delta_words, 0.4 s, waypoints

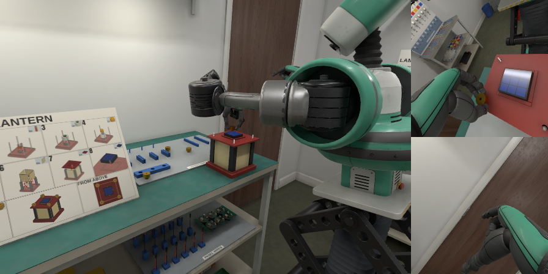R 399 87 1273, -40 76 51, -47 -65 60, 72, tips 16 -12 123, 15 106 123, 6 44 74, -10 40 66, -21 39 59. L 126 257 972, 1 100 1, -100 1 2, 18, tips 16 -30 125, 24 -63 125, 6 -63 126, -10 -41 57, -22 -41 52. Base. Camera 416, 1 30 95, 100 -4 0

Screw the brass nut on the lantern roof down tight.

R right 1 tipaway 0 close 1t500500500m500500500l500500500 L right 1 up 1 cw 20t500501500i500499500m500499500r500500500l500501500 B500500500
